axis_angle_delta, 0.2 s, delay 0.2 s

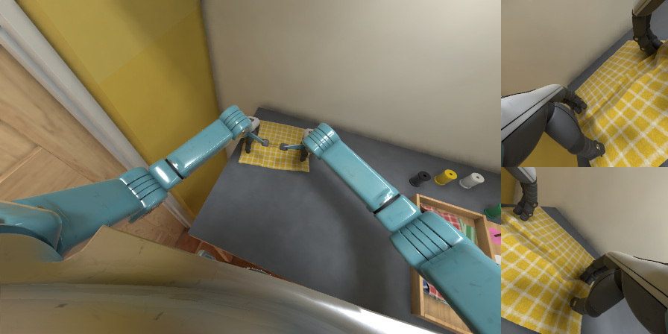R 579 -48 795, 2 0 -100, 100 -1 2, 37, tips 15 23 124, 21 75 125, 4 75 125. L 580 143 795, 1 0 -100, -100 1 -1, 72, tips 15 -2 124, 21 -89 125, 4 -89 125. Base. Camera 128 19 1366, 51 15 -85, 27 -96 0

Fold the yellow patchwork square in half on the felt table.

right position: 0.0 0.0 -0.1; gripper: 8.2; thumb: 0.0 -3.0 -0.1; index: 0.0 1.5 0.0; middle: 0.0 1.6 0.0
left position: 0.0 0.0 -0.1; rotation: -0.52 0.77 -0.36 0.1; gripper: 6.3; thumb: 0.0 -0.5 0.0; index: 0.0 0.4 0.0; middle: 0.0 0.4 0.0
base: 0.0 0.0 0.0
